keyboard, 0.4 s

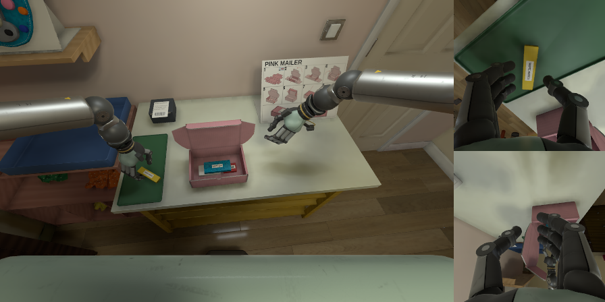R 181 556 473, -54 83 10, -4 9 -100, 26, tips 0 -23 145, 23 21 147, 0 21 147, -23 21 147. L -342 648 365, 1 100 0, 48 -1 88, 48, tips 0 33 145, 23 -32 147, 0 -32 146, -23 -32 147. Base. Head 0 55. Camera 713, 0 82 57, 100 0 0

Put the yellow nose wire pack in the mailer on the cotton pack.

L> d9 f38 s4 x2 middle 0 1 0
